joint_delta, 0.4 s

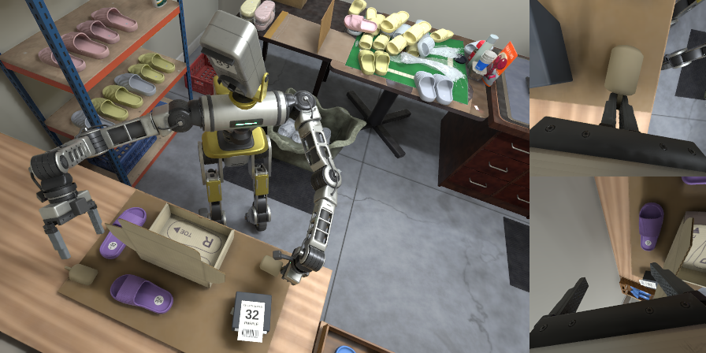R joints 20 76 20 95 86 -88 -65, 450 -498 1123, 66 15 -73, -72 42 -56, 110. L joints 73 8 -68 42 -102 93 -97, 561 70 864, -15 -19 -97, -78 62 0, 7. Torso joints 395. Base. Camera 829 -189 1912, -53 22 -82, 22 97 11

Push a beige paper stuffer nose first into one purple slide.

R495488473452507510708500 L504503501506497498531493 B500500500
